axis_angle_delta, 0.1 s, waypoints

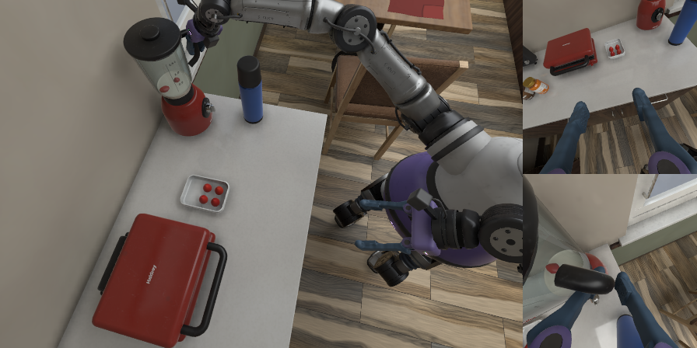R 504 -793 1179, 26 -51 -82, -97 -15 -21, 17. L 436 -109 1208, 52 -53 -67, -72 -69 -1, 70. Camera 658 -131 1725, -18 -34 -92, -85 52 -3

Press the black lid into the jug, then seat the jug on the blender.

right position: 0.0 0.0 0.0; rotation: -0.06 1.00 -0.01 0.7; gripper: 3.8
left position: 0.0 0.0 0.0; rotation: -0.38 0.54 0.75 0.8
